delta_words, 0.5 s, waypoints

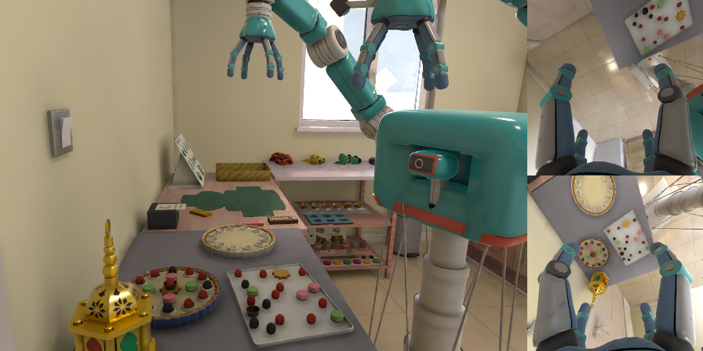R -19 -51 922, -1 100 -1, 48 0 -88, 121, tips 0 -67 124, 67 0 124, 0 67 124, -67 0 124. L 190 -24 544, 0 100 0, -48 0 88, 126, tips 0 73 123, 73 0 123, 0 -73 123, -73 0 123. Base. Camera 1272, 1 21 98, 100 -2 0

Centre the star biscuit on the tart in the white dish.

R right 17 down 88 away 36 ccw 3 close 34t500515499i478500499m500478499r522500499 L up 1 away 1
